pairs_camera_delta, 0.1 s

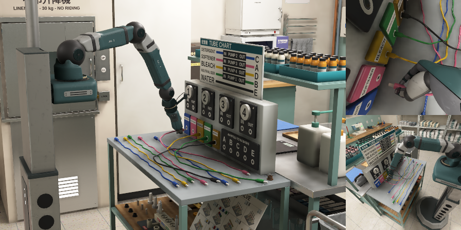R 38 76 2561, 17 44 88, 16 87 -46, 3, tips 17 34 124, 16 59 125, 7 45 62. Camera 707, 0 -98 -22

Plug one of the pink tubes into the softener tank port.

position x=+18 y=+7 z=+7 rotation rx=-0.1 ry=+0.1 rz=+0.0 grip=-2 thumb thumb_x=+1 thumb_y=+20 thumb_z=-8 index index_x=+3 index_y=-19 index_z=-8 middle middle_x=+0 middle_y=+0 middle_z=+0
